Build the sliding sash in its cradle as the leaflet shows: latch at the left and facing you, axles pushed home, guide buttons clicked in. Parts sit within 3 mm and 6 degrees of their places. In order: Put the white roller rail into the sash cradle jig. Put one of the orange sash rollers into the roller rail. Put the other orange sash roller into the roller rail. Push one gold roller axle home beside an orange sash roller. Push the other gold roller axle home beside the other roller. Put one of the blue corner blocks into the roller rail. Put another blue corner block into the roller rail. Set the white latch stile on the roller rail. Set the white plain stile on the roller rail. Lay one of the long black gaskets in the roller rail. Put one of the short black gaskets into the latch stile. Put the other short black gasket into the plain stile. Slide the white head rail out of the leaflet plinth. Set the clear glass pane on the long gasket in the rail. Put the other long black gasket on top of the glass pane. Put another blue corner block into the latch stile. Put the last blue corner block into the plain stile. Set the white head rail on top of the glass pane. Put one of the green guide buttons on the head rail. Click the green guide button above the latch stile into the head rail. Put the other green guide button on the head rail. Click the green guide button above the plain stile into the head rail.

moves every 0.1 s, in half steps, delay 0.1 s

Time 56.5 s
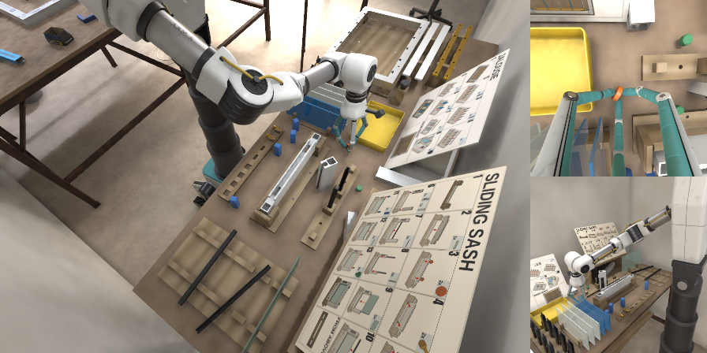C559 R562691393507598484409500460014t500486700i512507700m489507700e482595359

Rt500506497i491495496m508495496
Rt500507497i491494496m510493496
Rt500508497i493494497m507493497
Rt500508497i497494498m504494498
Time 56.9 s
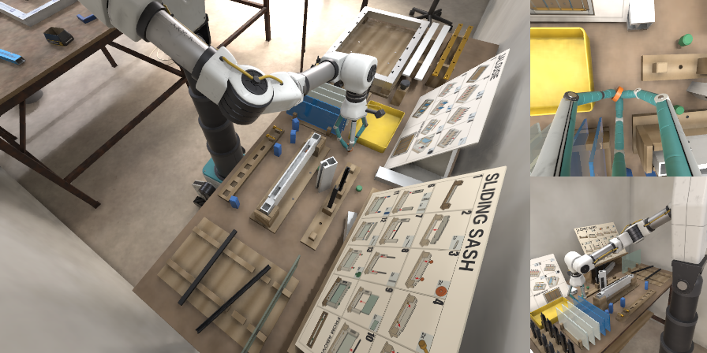C559 R562691393507598484409500460006t500488699i506505698m495505698e482595359

Rt500507498i495495498m506495497
hold
hold
R498474502
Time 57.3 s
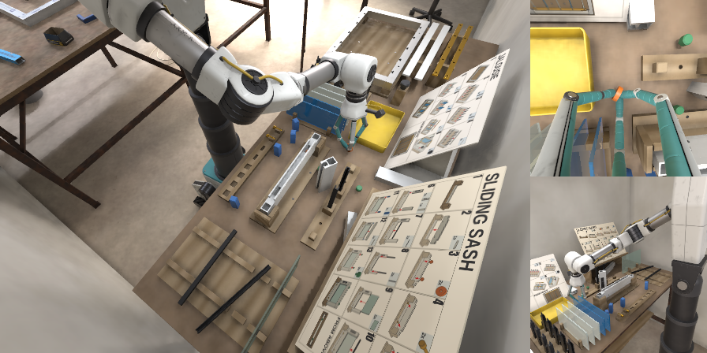C559 R562691392507598484409500460006t500487699i506505698m495505698e481595359

R498448502
R500416502
R498400500500502500500
R490388497502506500500t500508498m505494498
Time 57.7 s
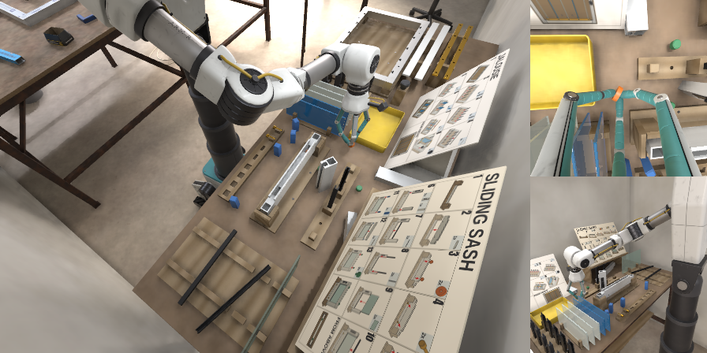C559 R562682392508598484409500460006t500487699i506505698m495505698e482592356

R479386489502510502500
R460394472502518502500
R442408457504524504500
R423432440504534504500
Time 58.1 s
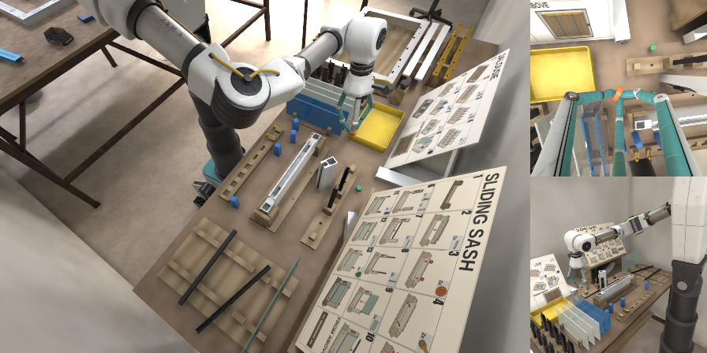C559 R557662388506599485405501468006t500488699i506505698m495505698e479584344

R410456431506540504500
R402478425506544504500e414514425
R398490424508544504500
R396496424508546502500
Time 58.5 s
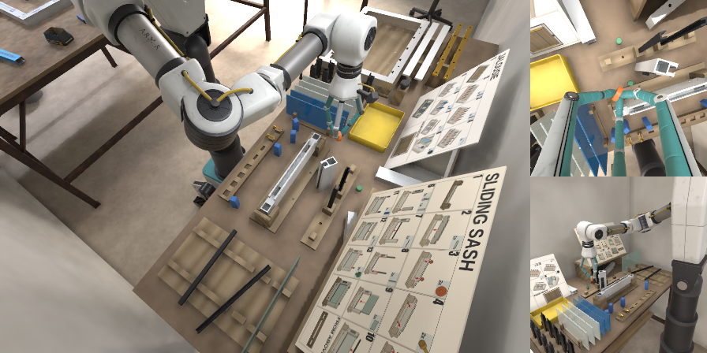C559 R540656376502599488400501492006t500488699i506505698m495505698e465585331

R395498422508546502500
R396498424506546502500
R397498422506546502500
R396498424506546500500
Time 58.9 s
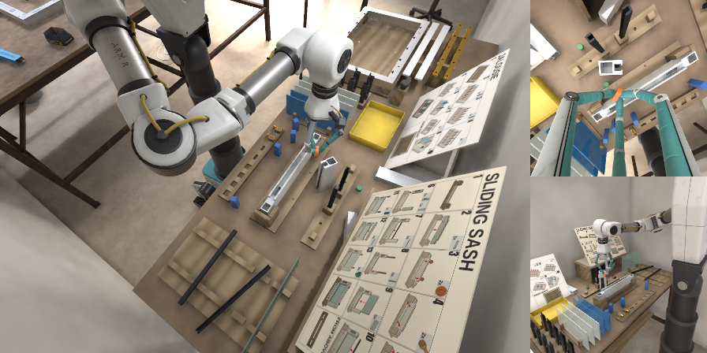C559 R524656364499600492401500516006t500488699i506505698m495505698e450586322

R395498422508544500500
R396498424508544500500
R398504426508544500500
R414524439504538498500
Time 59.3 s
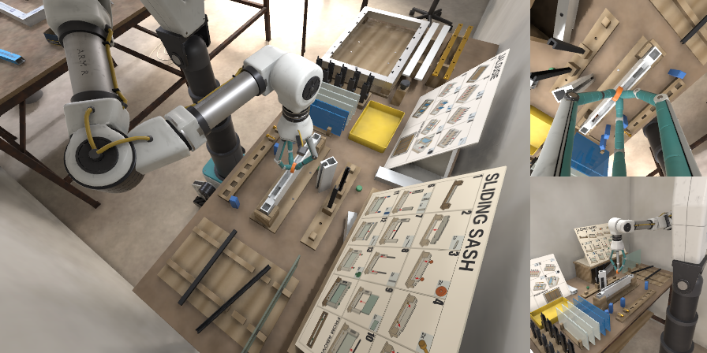C559 R504657348499600498411500545006t500488699i506505698m495505698e422583311

R435546454502528498500
R463552476502516500500
R483546489
R498536500
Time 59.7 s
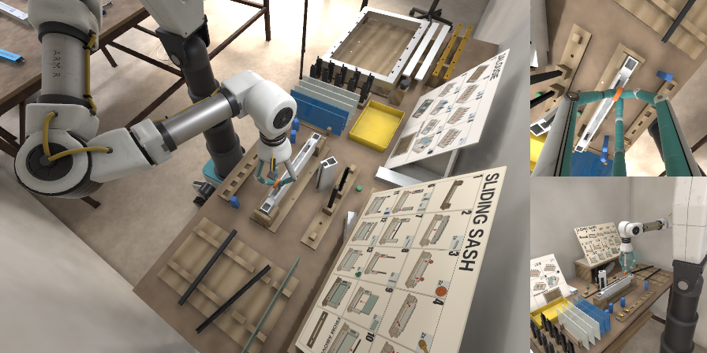C559 R495664342499600500417499556006t500488699i506505698m495505698e411582310

R500528502
R500518504
hold
hold
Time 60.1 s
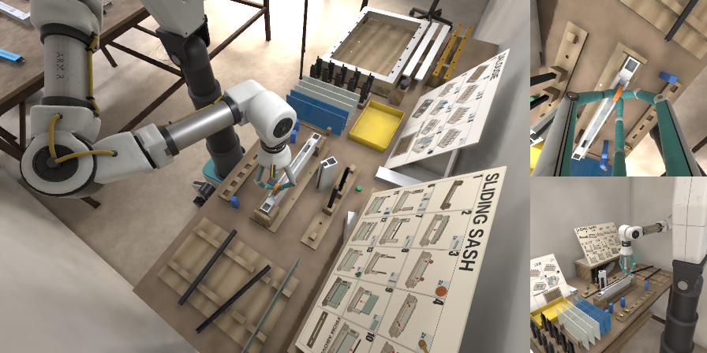C559 R496668342499600500418499557006t500488699i506505698m495505698e411584311

Rt500508497m504493498
hold
hold
Rm506495497
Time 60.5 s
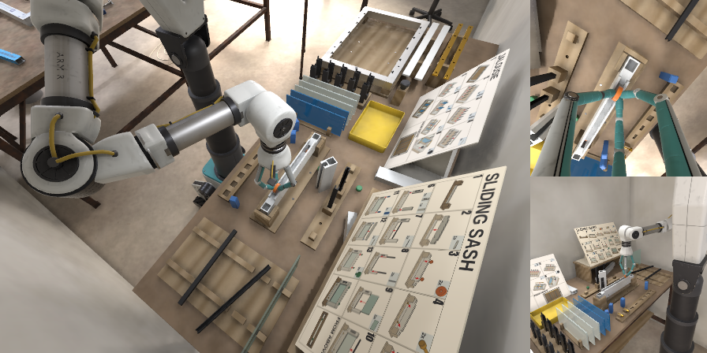C559 R496669342499600500417499556006t500488699i506505698m495505698e411584311

hold
hold
R498498504496498494500
R498500504493496490500
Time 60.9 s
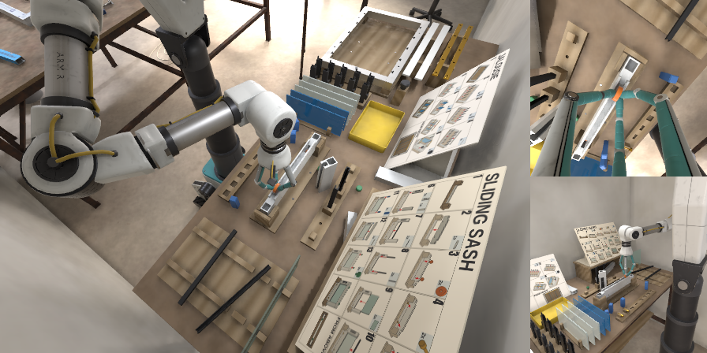C559 R496669342499600500417499556006t500488699i506505698m495505698e411584311

R496502504493496490500
R498502504
R498504502
R500506504
